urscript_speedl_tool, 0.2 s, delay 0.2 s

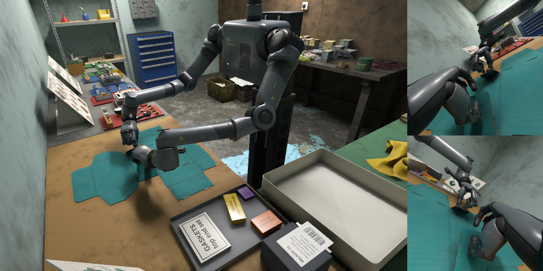R -331 552 863, 14 86 -48, 7 -50 -86, 9, tips 18 29 108, 26 65 109, 6 44 75, -13 40 67. L -267 553 753, -34 86 38, 71 50 -50, 12, tips 16 -26 110, 26 -65 109, 6 -44 75, -13 -40 67. Base. Camera 597, -2 50 86, 100 5 0

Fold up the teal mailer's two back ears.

speedl(in_tool([0.019, 0.026, -0.109, 0.20, 0.04, 0.00]), a=5) # right
rq_move(224) # right
set_thumb([0.000, 0.000, 0.000]) # right
set_index([0.000, 0.000, 0.000]) # right
set_middle([0.000, 0.000, 0.000]) # right
set_ring([0.000, 0.000, 0.000]) # right
speedl(in_tool([0.016, -0.028, -0.111, -0.20, 0.00, -0.02]), a=5) # left
rq_move(226) # left
set_thumb([0.005, 0.001, -0.006]) # left
set_index([0.000, 0.000, 0.000]) # left
set_middle([0.000, 0.000, 0.000]) # left
set_ring([0.000, 0.000, 0.000]) # left
set_base([0.000, 0.000, 0.00])
